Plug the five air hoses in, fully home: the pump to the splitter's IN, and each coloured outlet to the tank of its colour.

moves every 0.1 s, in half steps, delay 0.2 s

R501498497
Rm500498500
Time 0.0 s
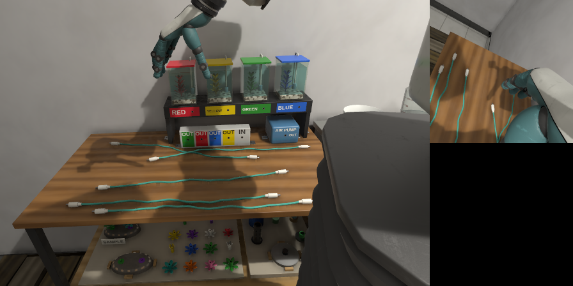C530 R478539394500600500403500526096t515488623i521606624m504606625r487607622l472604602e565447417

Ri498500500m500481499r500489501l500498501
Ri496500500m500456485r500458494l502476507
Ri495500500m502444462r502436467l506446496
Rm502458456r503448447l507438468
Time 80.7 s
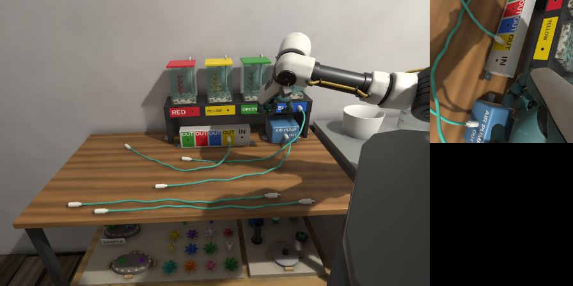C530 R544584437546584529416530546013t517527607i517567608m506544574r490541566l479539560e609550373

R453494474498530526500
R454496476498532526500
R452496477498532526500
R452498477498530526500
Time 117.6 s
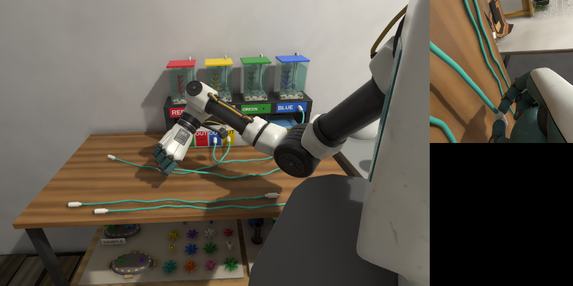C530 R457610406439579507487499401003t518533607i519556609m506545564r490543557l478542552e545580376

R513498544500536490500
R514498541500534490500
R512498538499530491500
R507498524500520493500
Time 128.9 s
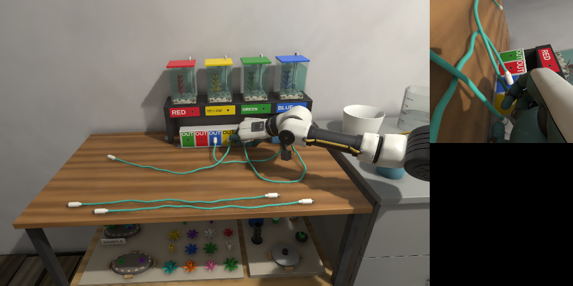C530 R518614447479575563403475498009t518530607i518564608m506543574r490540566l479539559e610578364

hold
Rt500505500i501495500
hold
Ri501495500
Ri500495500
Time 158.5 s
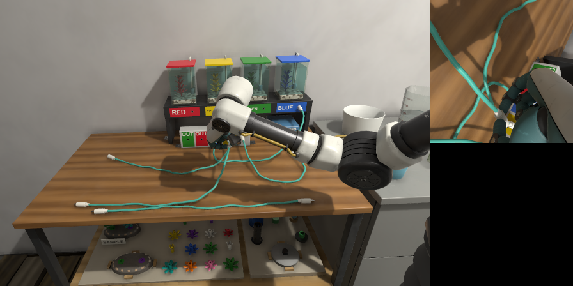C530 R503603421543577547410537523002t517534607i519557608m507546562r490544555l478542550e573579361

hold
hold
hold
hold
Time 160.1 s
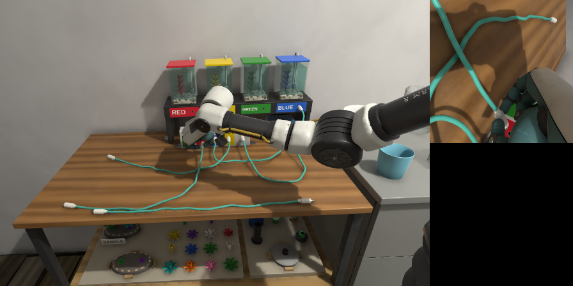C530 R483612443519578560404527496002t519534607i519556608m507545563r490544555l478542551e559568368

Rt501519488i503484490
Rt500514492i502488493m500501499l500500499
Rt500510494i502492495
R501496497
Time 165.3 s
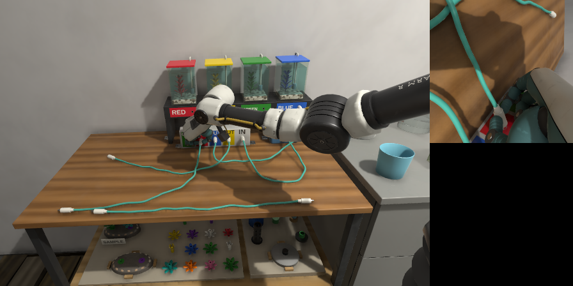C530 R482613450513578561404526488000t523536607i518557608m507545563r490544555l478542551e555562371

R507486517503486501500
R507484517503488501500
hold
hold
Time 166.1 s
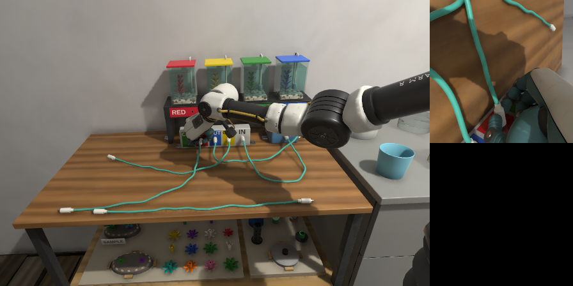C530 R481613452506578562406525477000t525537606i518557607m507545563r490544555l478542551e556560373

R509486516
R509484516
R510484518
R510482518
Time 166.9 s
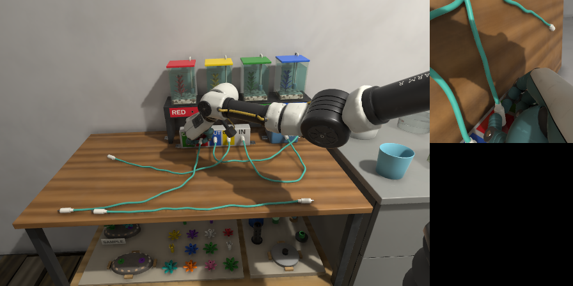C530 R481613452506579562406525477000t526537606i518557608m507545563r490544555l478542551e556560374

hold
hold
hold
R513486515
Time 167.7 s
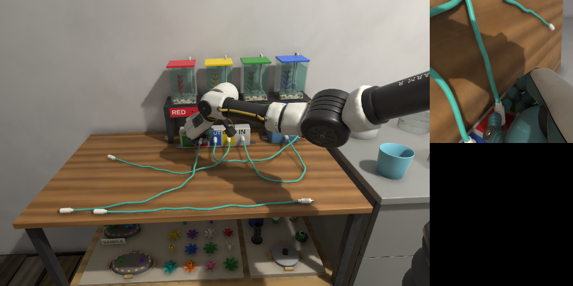C530 R481613452506578562406525477000t527538606i518558608m507545563r490544555l478542551e556560374

hold
hold
R508488509t497512493i503486493
R505492504t500499500i500499500
R504494502t500498500i500502500
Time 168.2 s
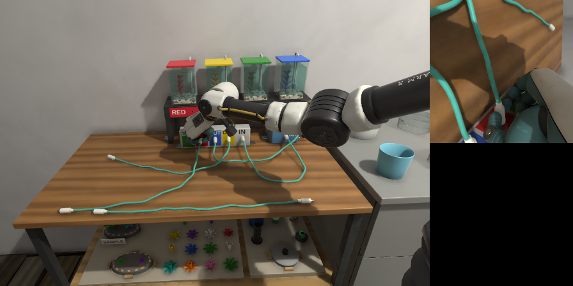C530 R482613452506579561406525476000t527538606i518558608m507545563r490544555l478542551e557560374

R503496498503502501500t500496500i500504500
R503502483504510499500t497493501i499505499m500499503r500499502l500499501
R503504473506522501500t493493501i499505500m500500506r500496504l500500503
R503504466508528502500t493496501i500502500m500500506r500497505l501499503
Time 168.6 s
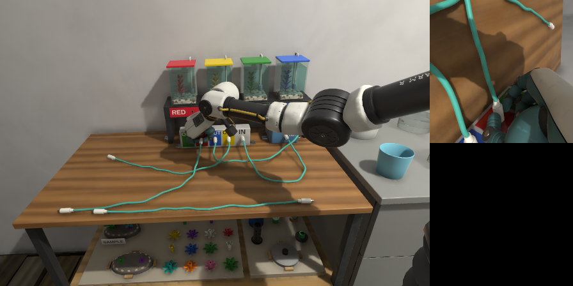C530 R482612453506578563406525478002t527535606i518561608m507545563r490544555l478542551e557562373

R503500466508528502500t494499500m500500506r500498507l501498506
R503498476506518501500i500499500m500499505
Rt498500500m500499504r500500504l500500503
Rm500500503r500500502l500500502
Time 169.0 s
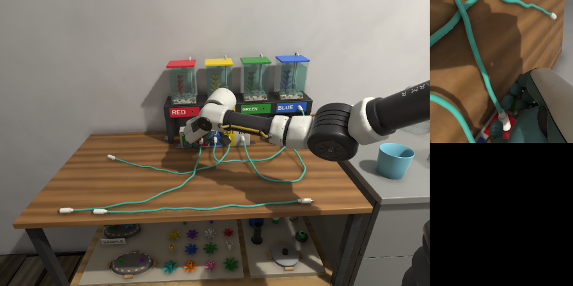C530 R483614447517575564403525496009t519530607i518564608m507544570r490540562l478540556e559568368

Rt499500500r500500502
hold
Rl501500501
hold
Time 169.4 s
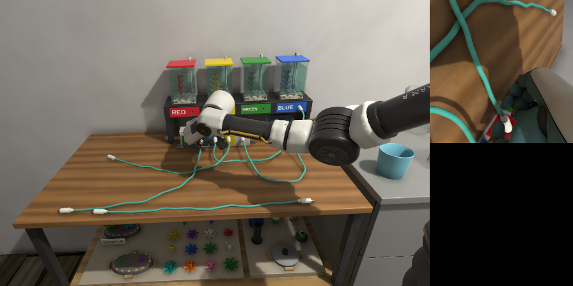C530 R483614446518575564403525497008t518530607i518564608m507544574r490540565l478539559e559568368

R502496499
R498498501499502498500
R497498502t500505500i501495500
hold
Ri501495500
Ri500495500
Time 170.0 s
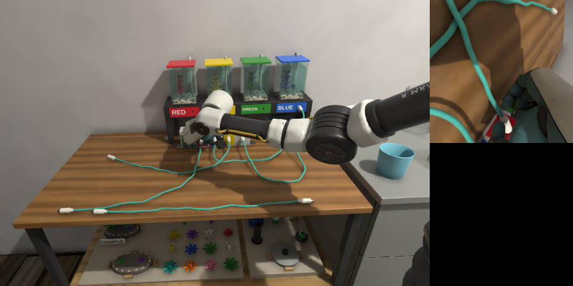C530 R482614447519575564403526498005t518533607i518562608m507544574r490540566l479539559e556567368

Ri500495500
Rt500501500i500495500
Rt500502500i500499500
Rt500501498i501497498
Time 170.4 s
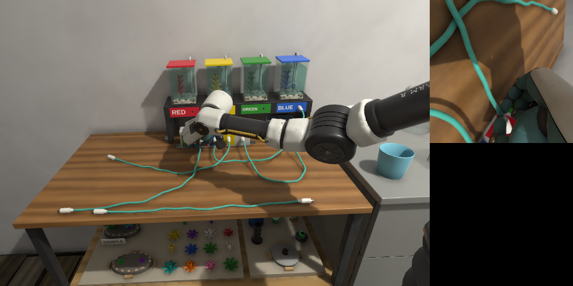C530 R482614447519575564403526498000t518535607i518556608m507544574r490540566l479539559e557567368

Rt500506496i501493496m500500497r500500498l500500498
Rt501510494i502489494r500500497
Ri502489494m500500497l500500497
R502494499t501511494m500500497r500500497
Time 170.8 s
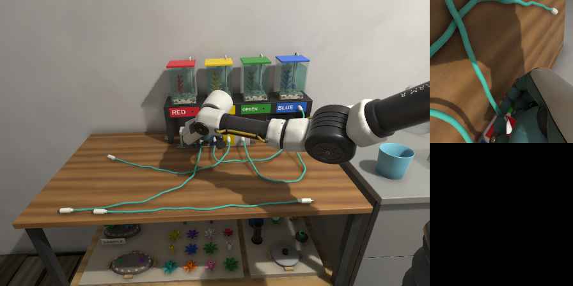C530 R482614447519575564403526498000t518536606i519554608m507544573r490540565l479539559e557567368

R503494501m500500497r500500497l501501498
R503494505t500508496i500493496m500500497r500500497l501501498
R503494508t500505498i499496498m500500497r500500497l501501498
R504494509t500506497i500494497m500500497r500500497l500500498
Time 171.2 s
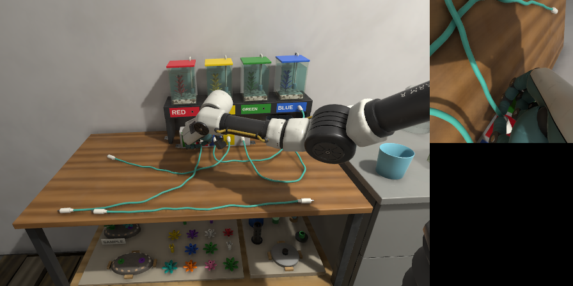C530 R482614447519575564403526498000t518536606i521553607m507544569r490540561l479540556e556566368

R505492514t500507497m500500497l500500498
R507490517t500508497i502492496m500500497r500501498l500500498
R508488519t500509496i502491495l500501498
R509488520t499510496i501490495m500501498r499501499
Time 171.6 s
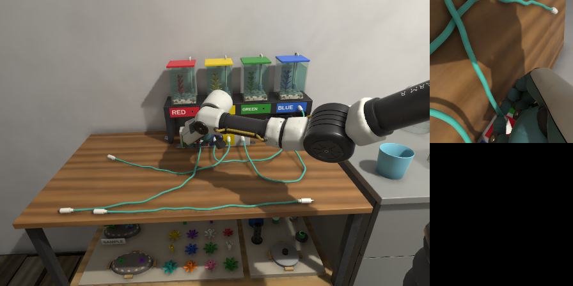C530 R482614447519575563403526498000t519536605i519554607m507544566r490540559l479540553e556566368

R509488520t498510496r499501499
R508488522t498510496l500501499
R509486523i499490495r500501499
R510486525r500501499
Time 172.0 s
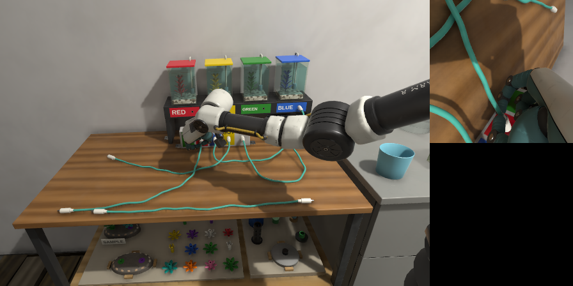C530 R482614448519575563403526498000t520537604i521553607m507545563r490541557l479541552e555565368

R509486520r500502499
hold
hold
R505490504t499508497i500491496m500500501r500500501l500499501
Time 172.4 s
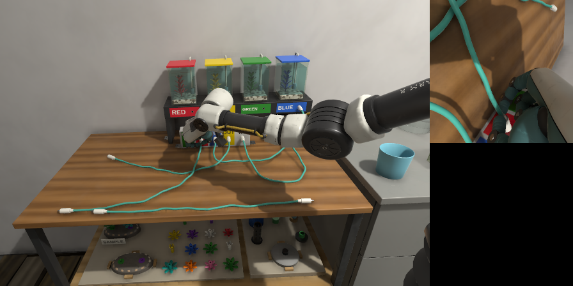C530 R482614449519576563403526497000t520537604i521553607m507545563r490542556l478542551e555564369

R503494486t498501500i499499498m500499505r500499502l501498502
R503486469503504501500t497493501i498509500m499501507r500499505l501499505
R504478449500508500500t498490502i498513500m499499509r500498505l500498505
R505470423502516499500t499490503i497513501m500499507r500499504l500499504
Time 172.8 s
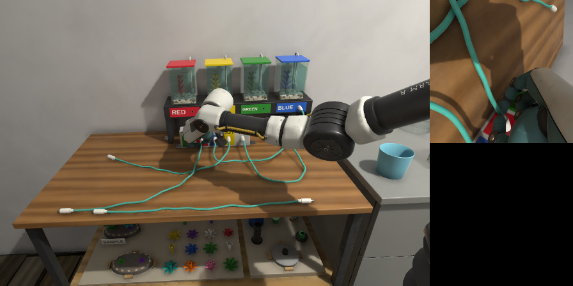C530 R483613448519575564403526498000t519536605i520555608m507544566r490542557l478541552e558567368

R510474406502526499500t500495501i498507501
R512482394502536499500i499502500r500500502l500500502
R512488390502542499500r500500502
R513492392502544499500r500500502l500500502
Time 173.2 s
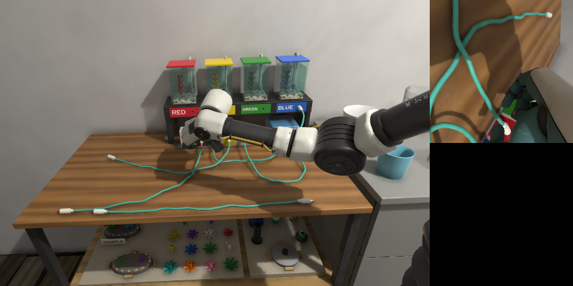C530 R484610436525574562404526508014t517526608i517568608m506543574r490541562l478539557e561573364

R514494398502542499500r500500502
R515496405502542499500l501500501
R515498412502544496500
R514500422502544496500r500499501
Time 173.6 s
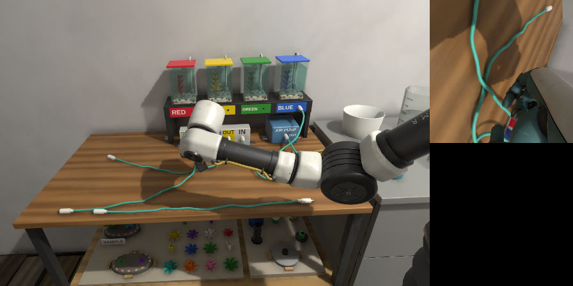C530 R487608414542574553410526535014t518526607i517568608m506543574r490541564l478539559e559580350

R514502429502542499500
R513502438502542499500
R511502446502542499500
R511502453503540498500
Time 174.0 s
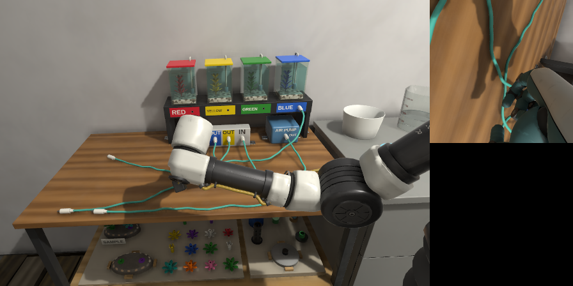C530 R490609398556572540424526560014t518526607i517568608m506543574r490540566l479539559e554581338

R512502460502536499500
R509500474502524499500
hold
hold
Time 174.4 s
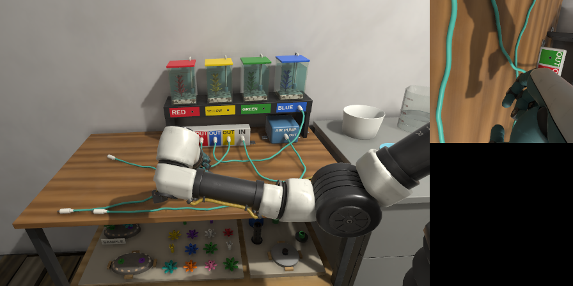C530 R493610388566571524443526578014t518526607i517568608m506543574r490540566l479539559e549579333

hold
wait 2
R502500499
hold
hold
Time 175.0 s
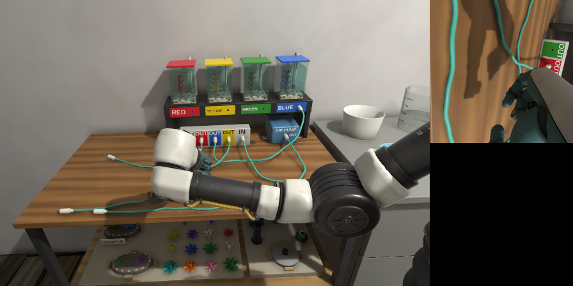C530 R493610387567571521447526581014t518526607i517568608m506543574r490540566l479539559e548579332

hold
B499500499
B491500492
B477500479
B461501465
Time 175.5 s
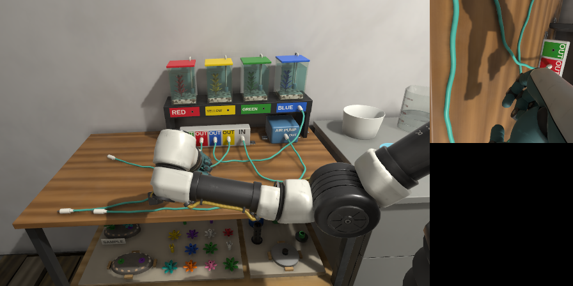C530 R493611387567571521447526581014t518526607i517568608m506543574r490540566l479539559e550579333

B450502456
B445503451
B448502454
B457502461
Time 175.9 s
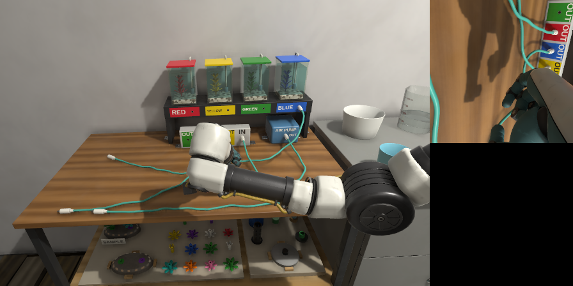C530 R518611393569571515455526585014t518526607i517568608m506543574r490540566l479539559e569580334

B472501474
B489501488
R487502502499500498500
R491502501
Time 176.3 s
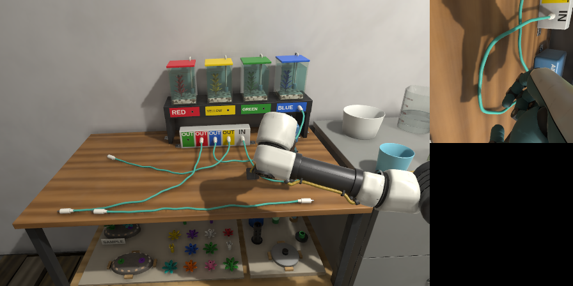C530 R552610397569572507465525590014t518526607i517568608m506543574r490540566l479539559e593579333

hold
hold
hold
hold
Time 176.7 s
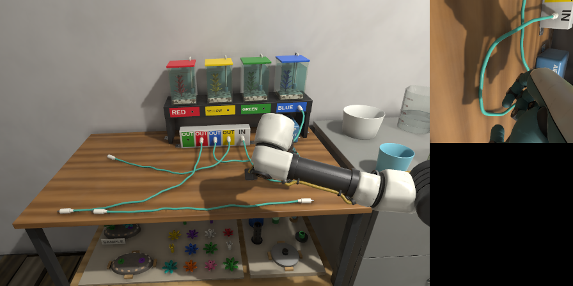C530 R550611398570571506465526590014t518526607i517568608m506543574r490540566l479539559e593579333

hold
hold
hold
hold
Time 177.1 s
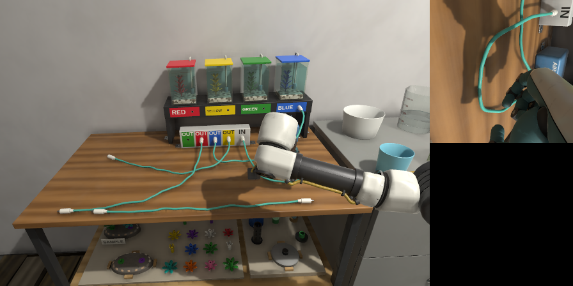C530 R551610398570571506465526590014t518526607i517568608m506543574r490540566l479539559e593579333

R503490476508510502500
R505486455517522503500
R506488438523530506500
R506490435523532506500
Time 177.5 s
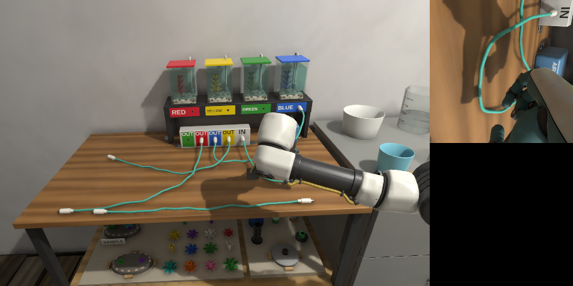C530 R551610397570571506467524591014t518526607i517568608m506543574r490540566l479539559e593579332

R507500432523532506500
R506510438522530504500
R504524453517524503500
R502530472511514502500
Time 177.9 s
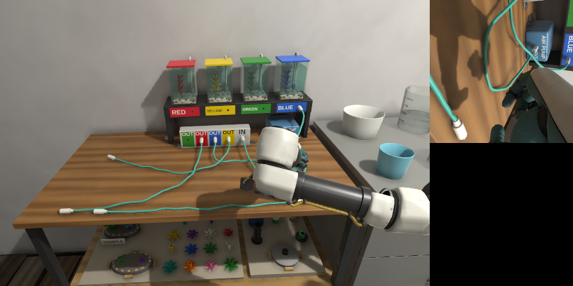C530 R552609382567574503489506599014t518526607i517568608m506543574r490540566l479539559e593582321

R504520488
R503508493500502500500
hold
hold
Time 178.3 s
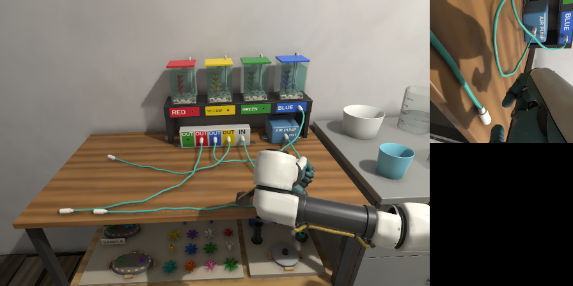C530 R553614378567574502498499600014t518526607i517568608m506543574r490540566l479539559e593582318

hold
R499510498500504500500
R498522497500508500500
R499526496500508500500
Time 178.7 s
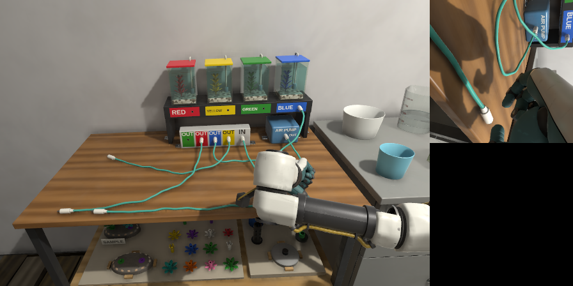C530 R553615377567574501499500600014t518526607i517568608m506543574r490540566l479539559e592582319

R501522497
R501514497
R501508497
hold
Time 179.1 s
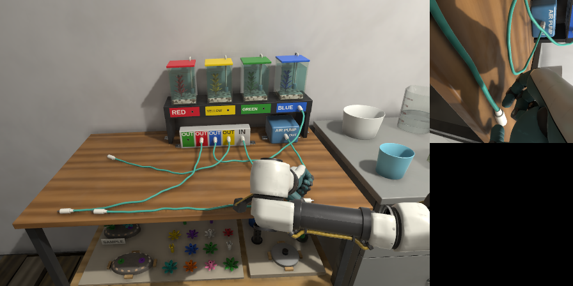C530 R552620377567574498503500600014t518526607i517568608m506543574r490540566l479539559e592581319

hold
Rt501500500i500499500
Rt501505500i501495500
hold
hold
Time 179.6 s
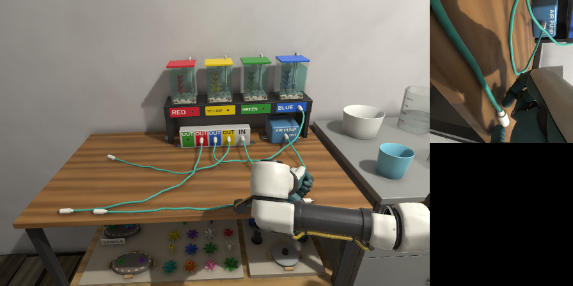C530 R552621377567574498503500600013t517527606i517567608m506543574r490540566l479539559e591581319

Ri501495500
hold
Rt500497500i500495500
Rt500496500i500495500
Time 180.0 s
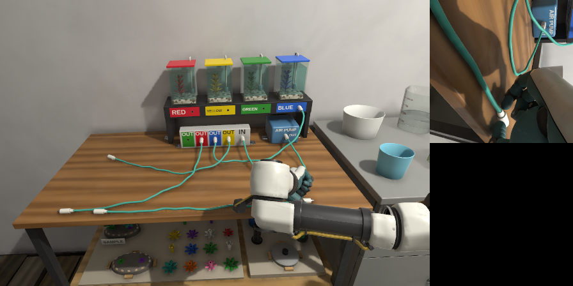C530 R552620377567575498503500600007t517531606i518563607m507543574r490540566l479539559e591581320

hold
Ri500495500
hold
Ri500496500
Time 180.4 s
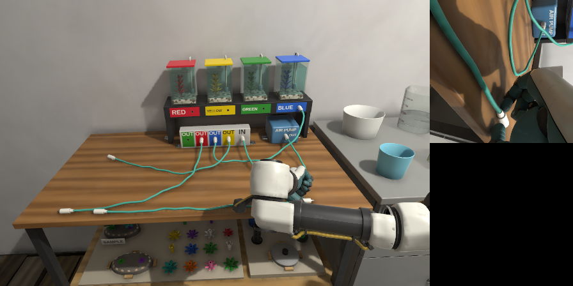C530 R552620377567575498503500600008t517528606i518559607m507543574r490540566l479539559e591581320

Ri500496500
Ri500496500
Ri500496500
Ri500496500
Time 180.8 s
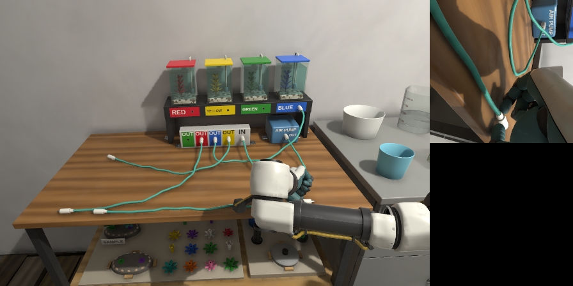C530 R552620377567575498503500600007t517528606i519556607m507543574r490540566l479539559e591581320

Ri500496500
Rt500502500i500499500
Rt501505499i501497499m500500498r500500498l500500498
Rt501507498i501495497m500500497r500500497
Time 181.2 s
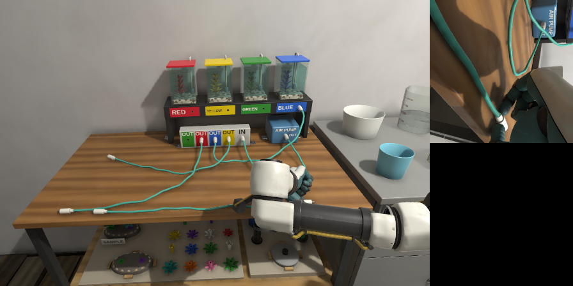C530 R552620377567575498503500600006t517527606i519554607m507543574r490540566l479539559e591581320

Rm500500497l501500497
R502498496t501505498i501493497m500500497r500500497
R503492498m500500497r500500497l501501498
R503484498m500500497l500500498
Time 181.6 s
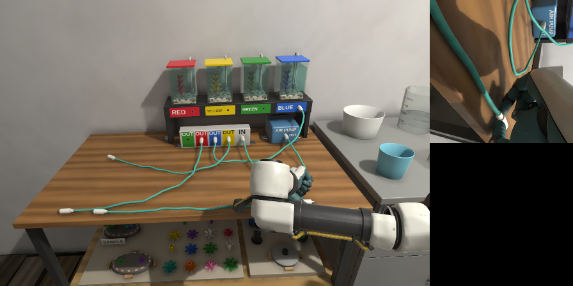C530 R552620377567575498503500600003t517532607i519555608m507543571r490540563l479539557e591581319

R503476498t500502497i501493496m500500497r500500497l500500498
R502472496t499500498i501495498m500500497l500500498
R502470496r500501498
R501476497m500501499l500501499
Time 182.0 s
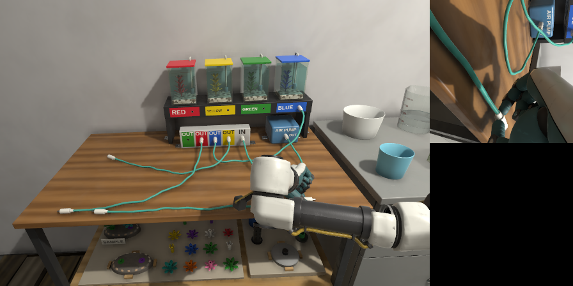C530 R552618377567574498503500600003t518532607i519555608m507543567r490540560l479540554e592581319

Rr499502500
R502494499
hold
hold
